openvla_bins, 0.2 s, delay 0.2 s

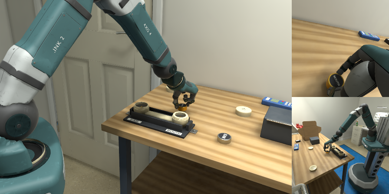R 141 29 1040, -9 74 67, 94 -16 31, 18, tips 15 23 124, 15 68 125, 6 44 67. Base. Camera 480, 1 -92 -40

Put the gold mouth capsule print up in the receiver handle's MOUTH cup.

127 116 95 127 136 132 9 128 128 128 128 128 128 128 128 128 128 128 128
